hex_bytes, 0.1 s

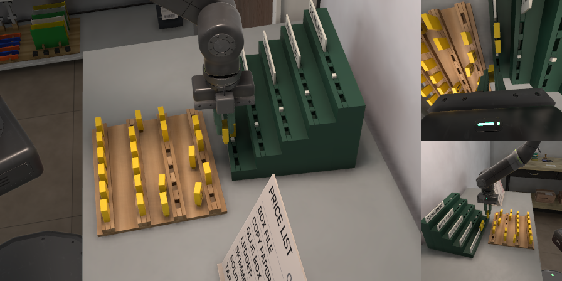R -23 801 810, -1 100 0, 100 1 9, 11. Base. Camera 901, -5 72 69, 100 6 0

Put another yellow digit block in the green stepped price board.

80D83D853800800800FFF800800800
